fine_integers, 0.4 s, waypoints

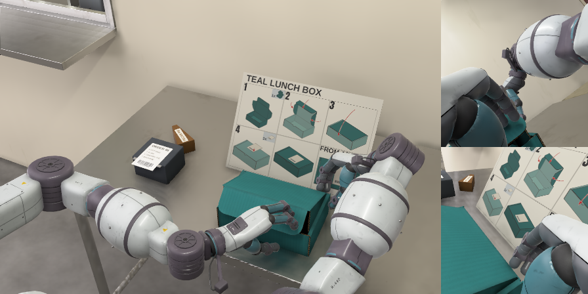R 852 -518 87, -25 34 -91, 83 55 -2, 49, tips 21 23 153, 30 93 155, 6 93 154. L 647 -449 113, 59 -45 -67, -54 40 -74, 51, tips 21 -22 153, 30 -93 155, 6 -95 155. Base. Camera -169 -669 1023, 73 33 -61, 38 -93 -5
85223,-51767,8738,-12982,-24107,-2669,4924,2146,2318,15346,2976,9276,15452,603,9287,15417,64681,-44868,11265,-11621,23091,-10330,5121,2147,-2234,15321,2966,-9272,15478,595,-9517,15472,0,0,0

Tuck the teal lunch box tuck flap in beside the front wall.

83786,-51755,6367,-13062,-24213,-2677,4941,2135,2306,15344,2976,9262,15525,605,9231,15404,64726,-44885,11191,-11670,23112,-10305,4924,2212,-2303,15324,2969,-9335,15475,512,-9190,15421,-14,-10,-2
